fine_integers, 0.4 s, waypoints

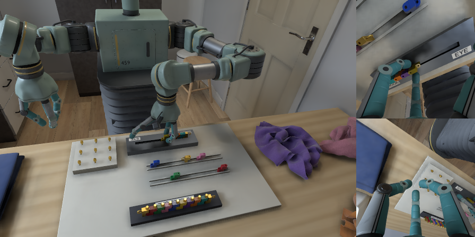R 417 -286 165, 0 0 -100, 1 100 0, 18, tips 0 -17 146, 14 9 146, -14 9 146. L 423 52 49, -1 -2 -100, -2 -100 2, 85, tips 0 111 126, 18 -9 147, -18 -9 147. Base. Camera 987 -84 584, -75 24 -62, 26 96 6
41725,-28579,16479,-128,-31399,-6,1787,0,-1727,14634,1440,859,14620,-1441,858,14620,42287,5232,4911,31247,-240,-102,8499,0,11135,12614,1800,-916,14702,-1762,-934,14700,0,0,0

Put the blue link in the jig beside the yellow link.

41715,-28585,16480,-128,-31398,13,1816,0,-1752,14602,1466,887,14635,-1467,886,14634,44359,4058,7546,31348,-239,-73,8585,0,11264,12539,1864,-963,14727,-1821,-944,14729,5,3,2
